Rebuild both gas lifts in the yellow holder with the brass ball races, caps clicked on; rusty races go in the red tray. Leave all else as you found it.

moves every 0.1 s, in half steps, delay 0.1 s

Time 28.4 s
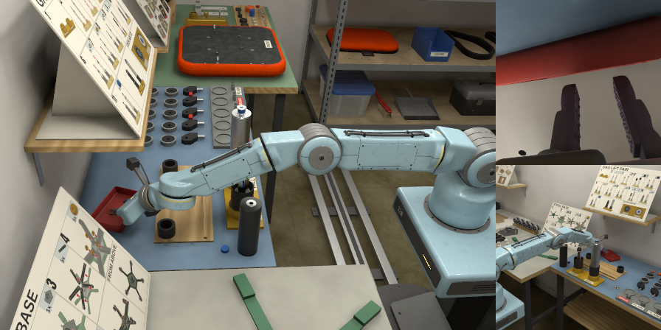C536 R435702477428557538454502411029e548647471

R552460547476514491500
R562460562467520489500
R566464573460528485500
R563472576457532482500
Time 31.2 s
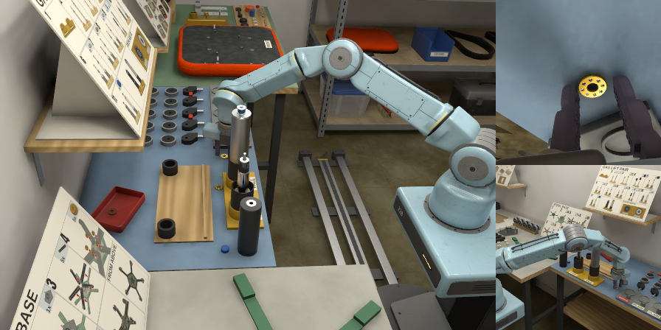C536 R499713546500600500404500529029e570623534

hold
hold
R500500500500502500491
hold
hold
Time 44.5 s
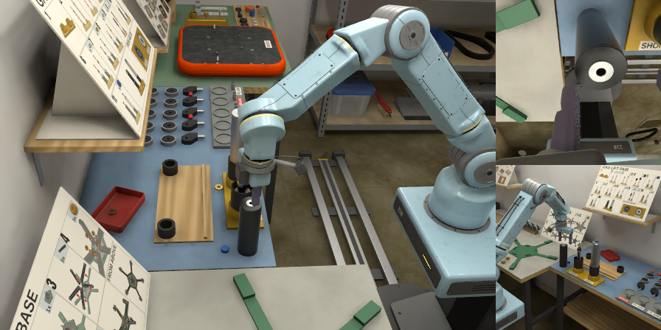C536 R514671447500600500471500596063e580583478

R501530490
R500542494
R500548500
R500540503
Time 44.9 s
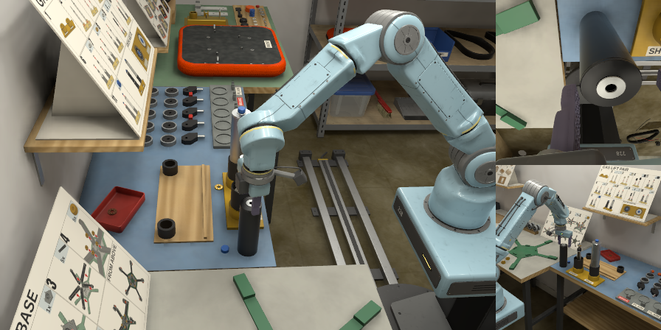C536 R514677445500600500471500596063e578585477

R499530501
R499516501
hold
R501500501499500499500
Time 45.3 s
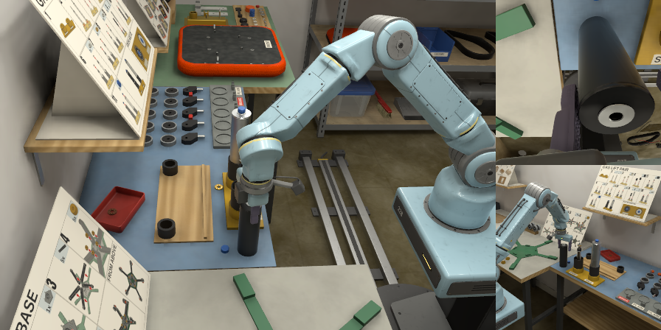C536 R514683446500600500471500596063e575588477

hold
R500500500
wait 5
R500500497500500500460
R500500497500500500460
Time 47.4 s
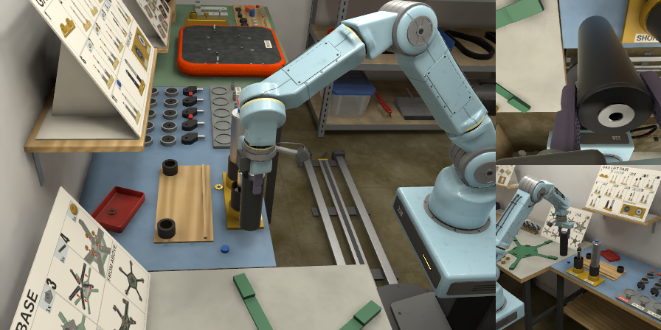C536 R514660447501600500471501596049e584580478

R492412547
R494412548
R493416543501498501500
R497428533
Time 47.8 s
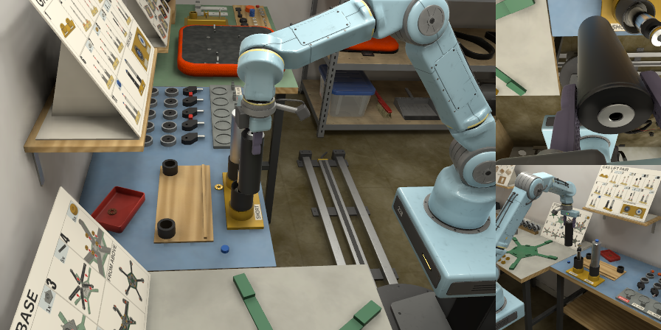C536 R513641457501600499472501596049e589575481

R498452520
R499476510
R500494503500500500500
hold
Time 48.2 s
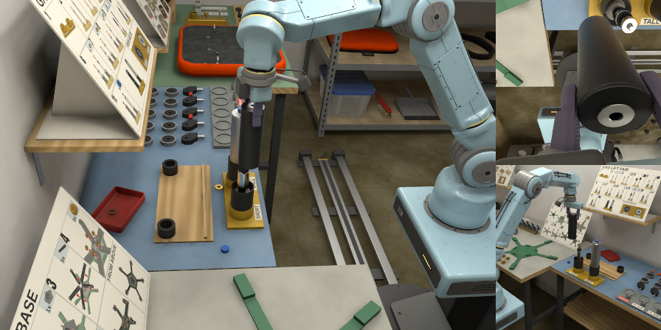C536 R512630462500600500471500596049e591574482

R501498499
hold
hold
R501498499
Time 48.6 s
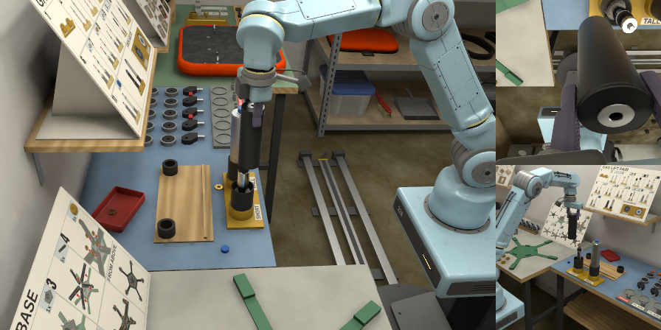C536 R512630462501600500471501596049e591574482

hold
hold
hold
R497492527e498502517
R493490553
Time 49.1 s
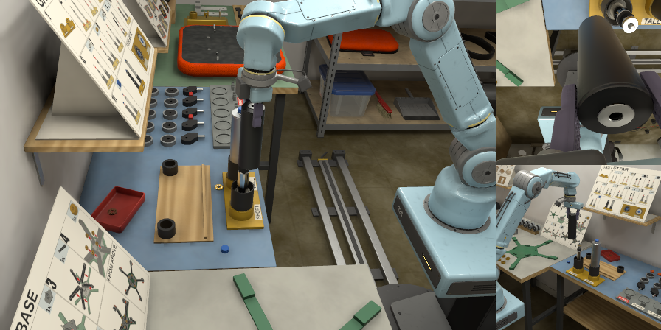C536 R512630462501600500471501596049e591574482

R490498567
R491514557
R496542537
R499568516
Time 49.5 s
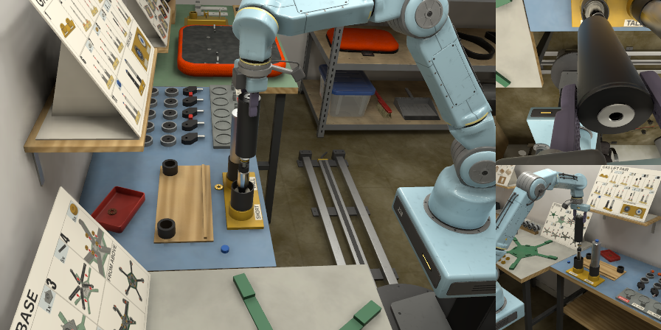C536 R511631474501600499471501596049e590575488

R500586500
R500592500
R501576501
R501550501
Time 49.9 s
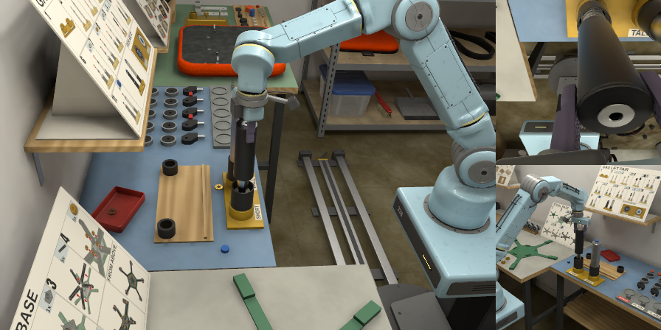C536 R510652476501600499471501596049e588577490

R501524499
hold
hold
hold
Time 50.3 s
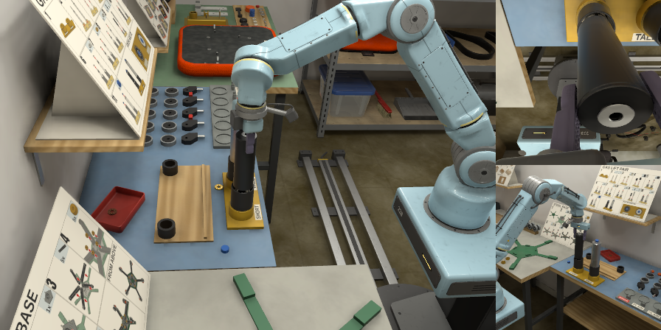C536 R510657475501600499471501596049e586579491

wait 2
R500496503
hold
R500496503
hold
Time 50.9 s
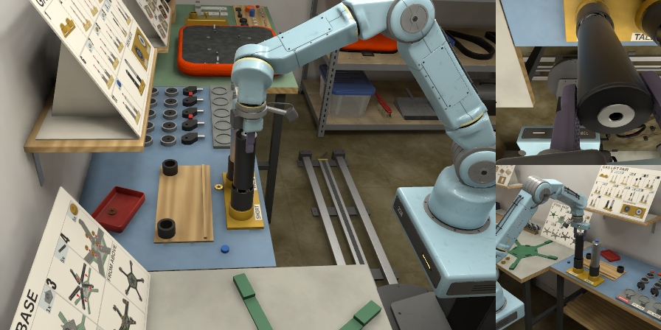C536 R510656476501600500471501596049e586579491

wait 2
R501504499
R501510499
R500514500
R500514500
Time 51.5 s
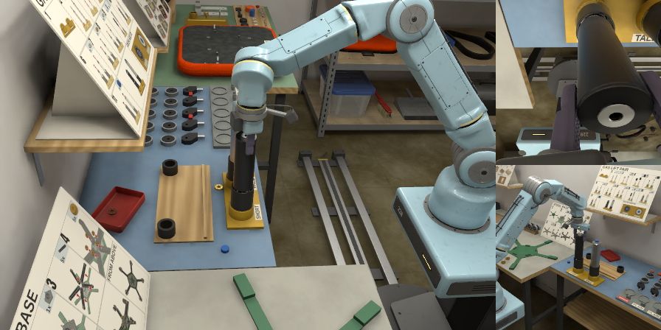C536 R510658476500600500471501596049e585579491

R500508500
R500502500
hold
hold
R504506501500484500500
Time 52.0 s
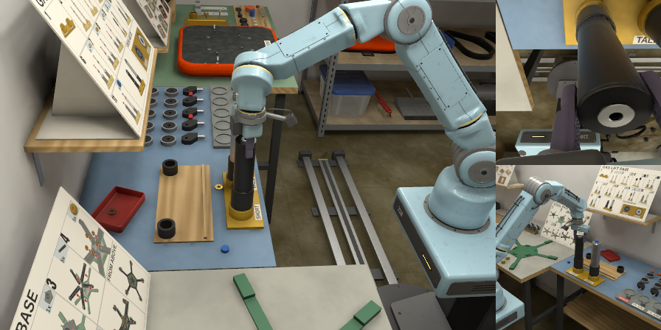C536 R510660476501600500471501596049e585580491

R507514504500468500500
R507512504500464500500
R506506503501468501500
R501504501501496501500
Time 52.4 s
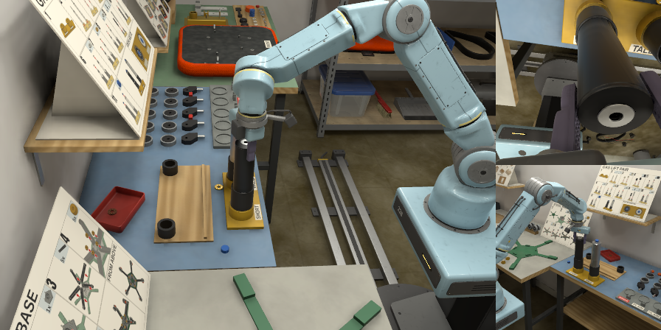C536 R511663476501600499453501588049e584580493

R497502497500524500500
R494502495500534500500
R494502497501532501500
R496500499501520501500
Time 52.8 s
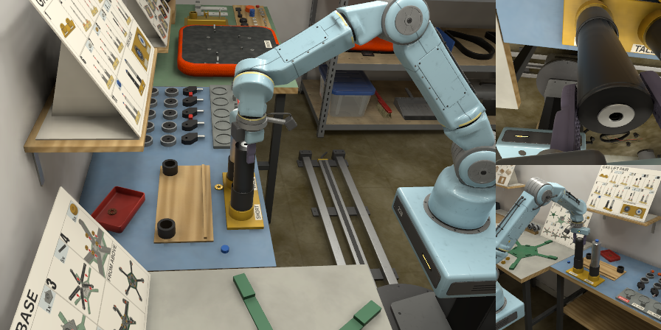C536 R511664476501600499462501592049e584580492

hold
hold
hold
R500506500
R499518501
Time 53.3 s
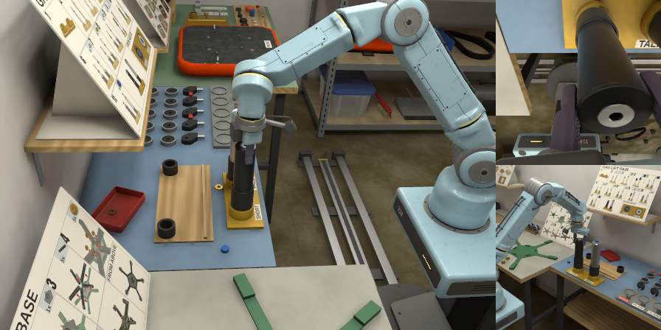C536 R510665476500600500470500595049e583581491

R499522501
R500522500e490508508
R501522499
R500520500
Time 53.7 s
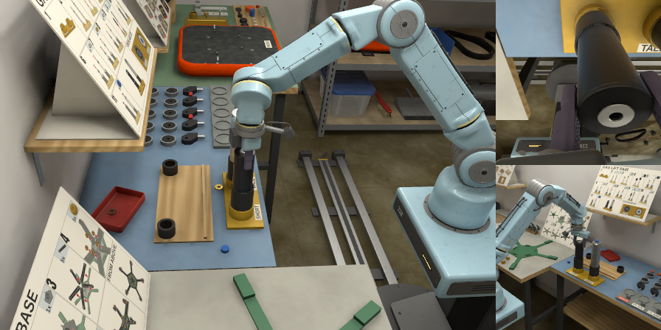C536 R510669476500600500470500595049e582582492

hold
R500500500
hold
hold
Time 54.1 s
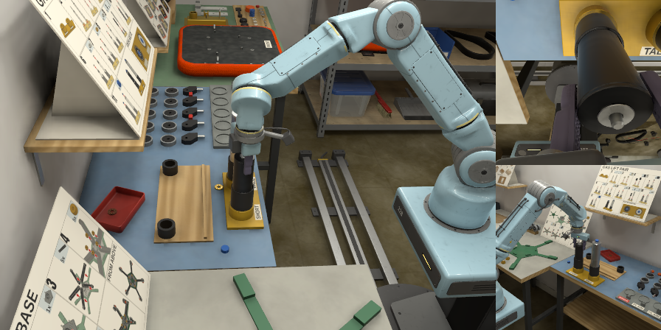C536 R510672476500600500470500595049e580583492

R500502500500500500513
hold
hold
hold
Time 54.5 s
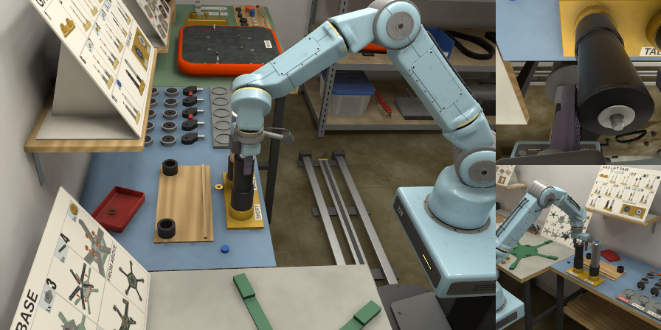C536 R510673476500600500470500595062e580583492

R501500499
R503498497
R501482496
R501456496
R498440496
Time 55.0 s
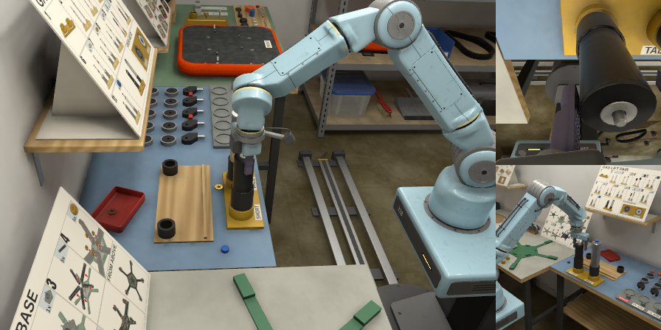C536 R510671475500600500470500595062e581583492

R496440496
R479460481
R457488458500498500500
R448524439500496500468
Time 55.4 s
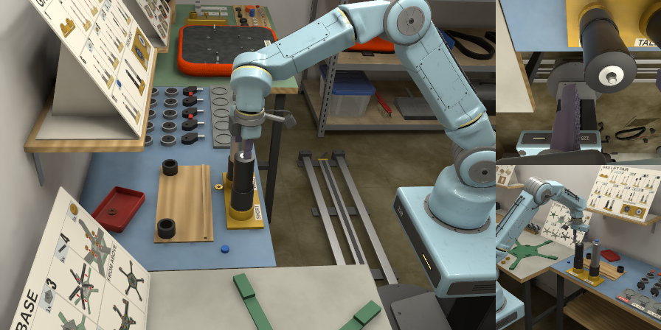C536 R508659473500600500470500595062e583580490

R456554430
R470572432500498500500
R486586438500496500500
R498596446
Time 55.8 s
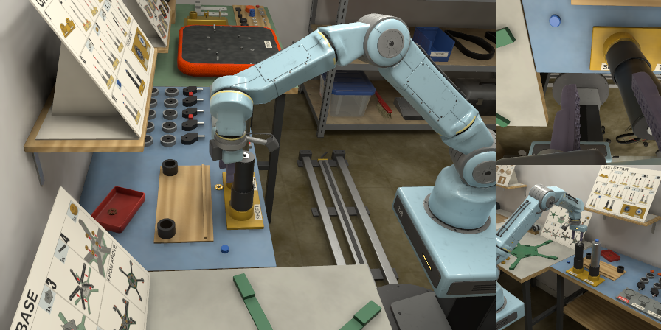C536 R499669459500600500468500595037e572591482

R505598456500498500500
R508602464500498500500
R509604476e470546491
R508592485500498503500
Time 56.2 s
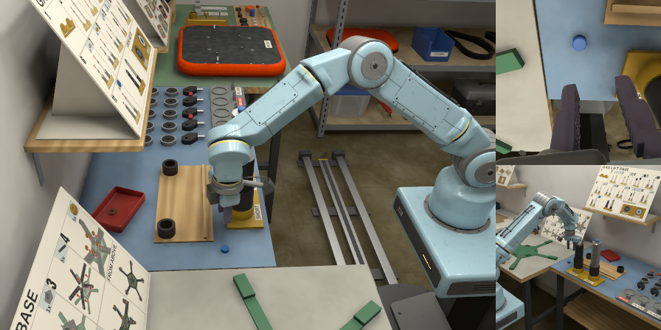C536 R499691449501600500466500594030e565600476

R503570494
R501540499500500500500
R500516500
R500502500
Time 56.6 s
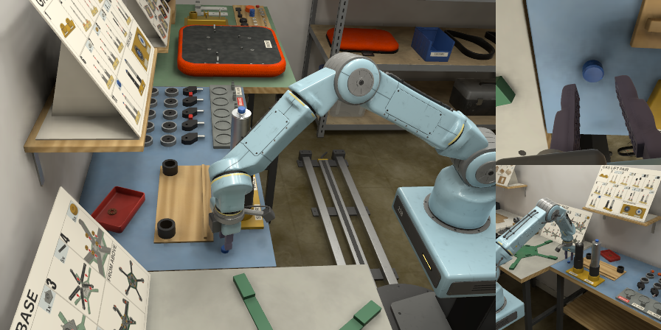C536 R500707447500600500465500594030e560608475

hold
hold
R499510501
R497522503
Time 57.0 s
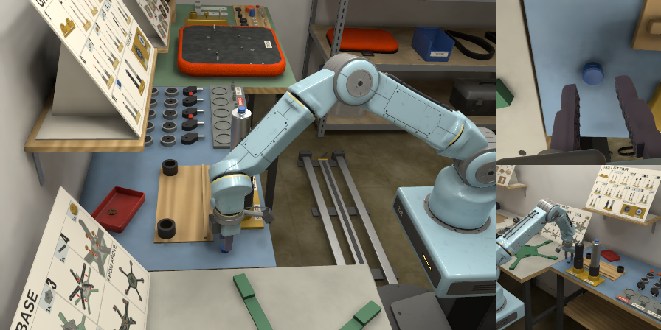C536 R500707447500600500465500594030e560608475

R497526503
R500520503
R501510501
hold
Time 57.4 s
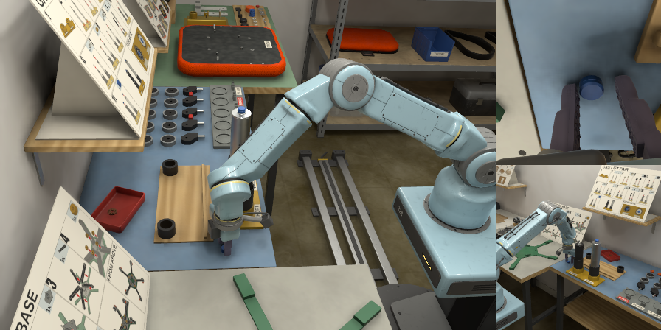C536 R500712447500600500465500594030e559611475

R500500500
hold
R500500500500500500470
hold
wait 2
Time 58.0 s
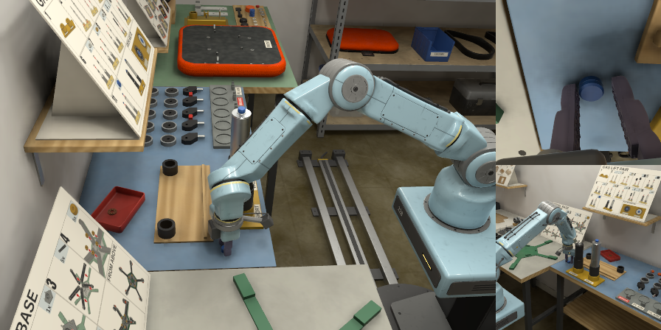C536 R500712447500600500465500594023e559611475

hold
hold
R500496500
R500474500
